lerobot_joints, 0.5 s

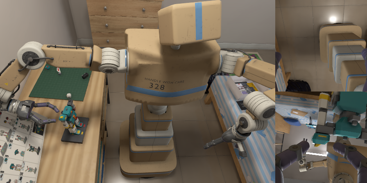R joints 164 72 133 65 -15 104 -82, 178 -542 1036, 5 90 -44, -100 1 -9, 38, tips 0 -27 146, 0 27 147. L joints 114 32 -100 117 -84 19 -96, 346 220 1026, 0 0 -100, 0 -100 0, 126, tips 0 75 146, 0 -74 147. Torso joints 528. Base. Camera 615 -227 1784, -61 9 -79, 6 100 7
{"right_j1.pos": 163.6, "right_j2.pos": 71.6, "right_j3.pos": 133.3, "right_j4.pos": 65.1, "right_j5.pos": -14.7, "right_j6.pos": 104.2, "right_j7.pos": -81.5, "right_grip.pos": 30, "right_thumb_x.pos": 0.0, "right_thumb_y.pos": -27.2, "right_thumb_z.pos": 145.9, "right_index_x.pos": 0.0, "right_index_y.pos": 27.4, "right_index_z.pos": 146.6, "left_j1.pos": 114.1, "left_j2.pos": 32.3, "left_j3.pos": -99.7, "left_j4.pos": 116.5, "left_j5.pos": -83.7, "left_j6.pos": 18.8, "left_j7.pos": -96.3, "left_grip.pos": 100, "left_thumb_x.pos": 0.0, "left_thumb_y.pos": 74.6, "left_thumb_z.pos": 146.0, "left_index_x.pos": 0.0, "left_index_y.pos": -74.0, "left_index_z.pos": 146.6, "t1.pos": 528.4, "forward.pos": 0.0, "left.pos": 0.0, "turn_left.pos": 0.0}

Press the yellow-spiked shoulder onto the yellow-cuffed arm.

{"right_j1.pos": 165.3, "right_j2.pos": 53.2, "right_j3.pos": 128.0, "right_j4.pos": 83.6, "right_j5.pos": -5.2, "right_j6.pos": 87.0, "right_j7.pos": -94.4, "right_grip.pos": 16, "right_thumb_x.pos": 0.0, "right_thumb_y.pos": -17.6, "right_thumb_z.pos": 145.9, "right_index_x.pos": 0.0, "right_index_y.pos": 18.1, "right_index_z.pos": 146.6, "left_j1.pos": 114.1, "left_j2.pos": 32.2, "left_j3.pos": -99.7, "left_j4.pos": 116.5, "left_j5.pos": -83.7, "left_j6.pos": 18.8, "left_j7.pos": -96.3, "left_grip.pos": 100, "left_thumb_x.pos": 0.0, "left_thumb_y.pos": 74.6, "left_thumb_z.pos": 146.0, "left_index_x.pos": 0.0, "left_index_y.pos": -74.0, "left_index_z.pos": 146.6, "t1.pos": 528.4, "forward.pos": 0.2, "left.pos": 0.0, "turn_left.pos": 0.0}
